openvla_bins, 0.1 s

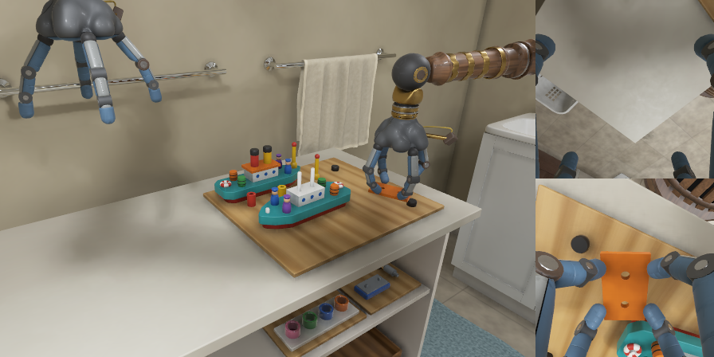R 323 16 954, 0 91 42, -97 10 -20, 68, tips 0 -43 179, 46 3 179, 3 45 179, -45 -3 179. L -316 -143 682, 0 91 41, 85 -22 48, 195, tips 0 110 179, 110 0 179, 0 -110 179, -110 0 179. Camera 501, 0 -91 -42

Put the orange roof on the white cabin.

120 121 125 128 114 122 70 128 128 128 128 128 128 128 128 128 128 128 128 128 128 128 128 128 128 255 128 128 128 128 128 128 128 128 128 128 128 128
